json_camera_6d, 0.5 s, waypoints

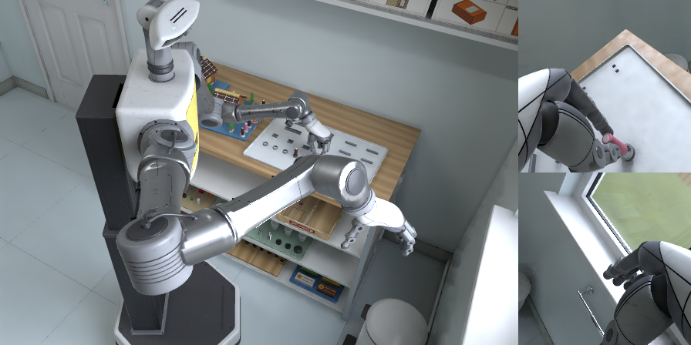R 245 147 975, -4 72 69, 100 1 5, 104, tips 9 -10 133, 25 112 135, 7 113 135, -11 113 131. L 238 -74 1839, 1 74 67, -87 -33 37, 2, tips 16 -37 134, 18 -62 136, 7 -47 75, -11 -43 66. Base. Camera 1265, 4 -72 -69
{"right": {"position": [0.245, 0.147, 0.975], "rotation": [-0.030, -0.692, 0.721, 0.999, 0.008, 0.049], "gripper": 0.104, "thumb": [0.009, -0.010, 0.133], "index": [0.025, 0.112, 0.135], "middle": [0.007, 0.113, 0.135], "ring": [-0.011, 0.113, 0.131]}, "left": {"position": [0.238, -0.074, 1.839], "rotation": [-0.493, 0.588, -0.641, -0.870, -0.326, 0.370], "gripper": 0.002, "thumb": [0.016, -0.037, 0.134], "index": [0.018, -0.062, 0.136], "middle": [0.007, -0.047, 0.075], "ring": [-0.011, -0.043, 0.066]}, "base": [0.000, 0.000, 0.000]}

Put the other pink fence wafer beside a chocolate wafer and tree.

{"right": {"position": [0.244, 0.146, 0.975], "rotation": [-0.030, -0.692, 0.721, 0.999, 0.008, 0.049], "gripper": 0.104, "thumb": [0.009, -0.010, 0.133], "index": [0.025, 0.112, 0.135], "middle": [0.007, 0.113, 0.135], "ring": [-0.011, 0.113, 0.131]}, "left": {"position": [0.238, -0.080, 1.832], "rotation": [-0.492, 0.587, -0.642, -0.870, -0.326, 0.369], "gripper": 0.000, "thumb": [0.017, -0.047, 0.131], "index": [0.019, -0.052, 0.132], "middle": [0.007, -0.048, 0.070], "ring": [-0.011, -0.045, 0.061]}, "base": [0.000, 0.000, 0.000]}
